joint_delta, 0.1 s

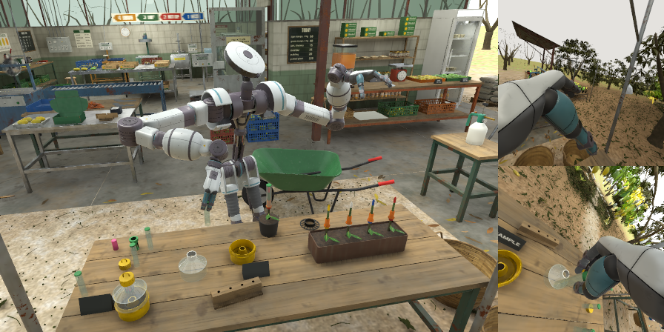R joints 96 85 -93 132 43 -95 78, 490 -493 302, -18 -27 -94, 82 -57 1, 19, tips 22 38 153, 33 76 155, 8 78 154. L joints 46 61 13 135 35 -89 84, 590 450 714, 81 -20 -55, -49 -75 -44, 119, tips 21 14 152, 30 -130 154, 6 -130 154. Torso joints 541. Base. Camera 1609 -964 1041, -77 48 -42, 54 84 -2

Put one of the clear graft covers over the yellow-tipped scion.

R493459522507495518456485t501510497i499496499m501496499 L500500501500501500500500t500500500i500500500m500500500 B500500500
